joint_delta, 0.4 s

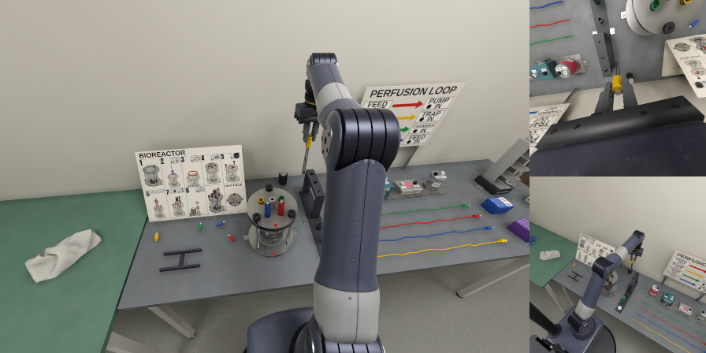R joints 8 42 41 0 97 -17, 614 -79 365, 0 0 -100, -15 99 0, 18. Torso joints 533. Base. Head -7 44. Camera 24 144 763, 72 -8 -69, -11 -99 0

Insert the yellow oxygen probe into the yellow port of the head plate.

R421392630501478433483 B500500500
